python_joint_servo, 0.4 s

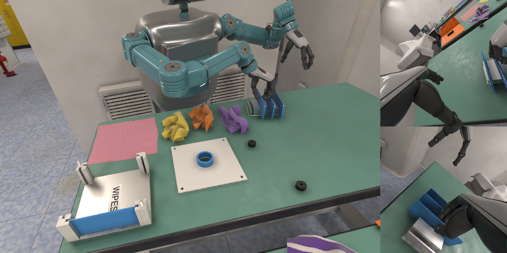R joints 94 5 -85 101 -125 69 -134, 457 135 72, 0 0 -100, 61 80 0, 15, tips 15 32 124, 21 61 126, 4 62 125. L joints 39 65 1 135 65 -99 40, 452 342 159, 0 0 -100, -100 0 0, 96, tips 15 12 123, 21 -106 124, 4 -106 125. Torso joints 195. Base. Camera 975 -535 503, -70 42 -57, 56 83 -8
right.servo_j([1.638, 0.082, -1.486, 1.759, -2.178, 1.198, -2.336])
right.gripper.move(0.015)
right.move_thumb(0.015, 0.032, 0.124)
right.move_index(0.021, 0.061, 0.126)
right.move_middle(0.004, 0.062, 0.125)
left.servo_j([0.684, 1.141, 0.014, 2.349, 1.132, -1.729, 0.697])
left.gripper.move(0.096)
left.move_thumb(0.015, 0.012, 0.123)
left.move_index(0.021, -0.106, 0.124)
left.move_middle(0.004, -0.106, 0.125)
torso.move(0.195)
base.move(0.000, 0.000, 0.000)

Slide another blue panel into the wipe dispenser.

right.servo_j([1.635, 0.083, -1.489, 1.759, -2.181, 1.195, -2.335])
right.gripper.move(0.006)
right.move_thumb(0.015, 0.037, 0.124)
right.move_index(0.021, 0.055, 0.126)
right.move_middle(0.004, 0.058, 0.126)
